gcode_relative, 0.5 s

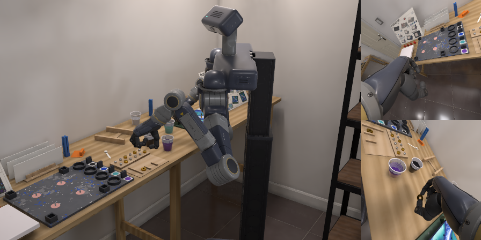R 269 -331 105, 0 1 -100, 98 22 1, 6, tips 18 31 107, 18 61 108, 6 45 65, -10 43 58, -22 41 53. L 322 381 273, 0 0 -100, -100 0 0, 15, tips 17 -26 107, 17 -68 108, 6 -44 74, -10 -40 66, -21 -39 60. Base. Camera 24 1741 934, 11 -92 -36, -99 -12 0

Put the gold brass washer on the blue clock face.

T1 G91 G1 X-19.2 Y-61.1 Z3.7 A0.0 B-0.2 C-4.7 S0.0
T1 M100 (thumb) -0.9 -1.5 1.0
T2 G91 G1 X0.2 Y-0.4 Z0.1 A0.0 B0.0 C0.0 S15.1
